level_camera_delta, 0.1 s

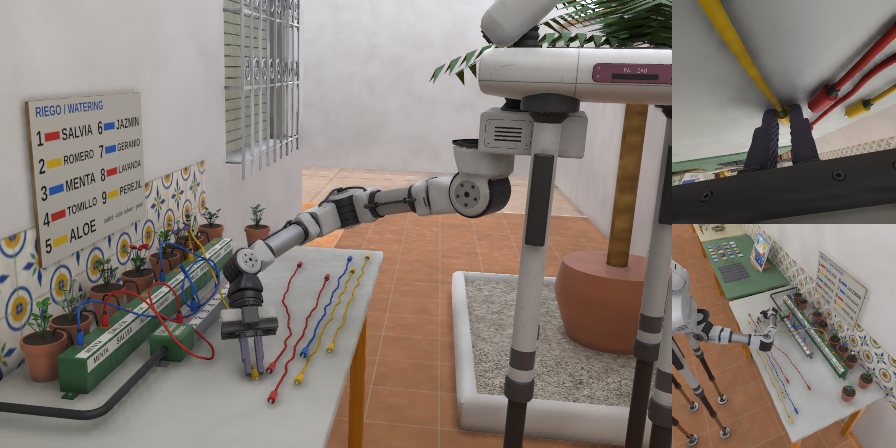R -146 576 1182, 19 71 -68, 97 -1 26, 13. Base. Camera 592, 1 23 97, 100 -2 0

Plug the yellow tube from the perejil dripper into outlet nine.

R498471507506496502488
